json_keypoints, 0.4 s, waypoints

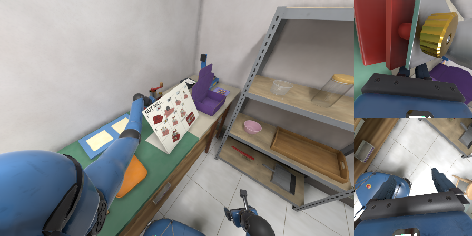R 319 -216 760, 41 0 -91, 38 -91 17, 94. L 815 420 898, 69 -23 -69, 60 -35 72, 18. Base. Camera 109 25 1486, 70 23 -67, 31 -95 0
{"right": {"points": [269.5, -215.2, 869.3, 296.9, -163.9, 749.9, 340.3, -267.4, 769.8]}, "left": {"points": [732.7, 447.6, 981.0, 826.9, 413.3, 912.2, 803.8, 426.5, 884.7]}, "base": [0.0, 0.0, 0.000]}

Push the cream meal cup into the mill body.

{"right": {"points": [269.6, -214.8, 869.4, 297.0, -163.6, 749.9, 340.4, -267.1, 769.8]}, "left": {"points": [733.2, 449.1, 981.4, 830.4, 413.1, 916.3, 801.3, 429.8, 881.5]}, "base": [0.1, 0.1, 0.000]}
